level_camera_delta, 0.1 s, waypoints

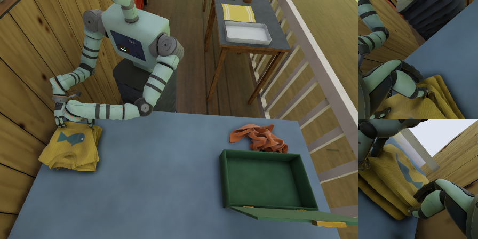R -552 831 480, -2 97 -26, -4 -26 -97, 24, tips 13 21 104, 18 58 105, 4 57 105. L -416 831 475, 0 96 -27, 22 -26 -94, 21, tips 13 -23 105, 18 -56 106, 4 -57 106. Base. Camera 1697, 4 85 53, 100 -5 0

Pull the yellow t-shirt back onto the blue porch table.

R500500501499500500507t500497500i500503500m500503500 L500500502499500501509t500505500i500496500m500496500 B500499500
